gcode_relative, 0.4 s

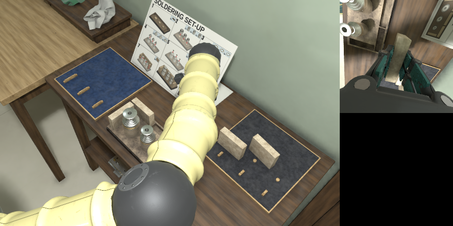R 748 -394 171, 0 0 -100, 99 -15 0, 24. Camera 199 -687 977, 49 36 -79, 60 -80 0

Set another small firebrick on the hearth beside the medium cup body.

G91 G1 X-31.9 Y67.7 Z-4.6 A-0.1 B-0.5 C-1.6 S12.7
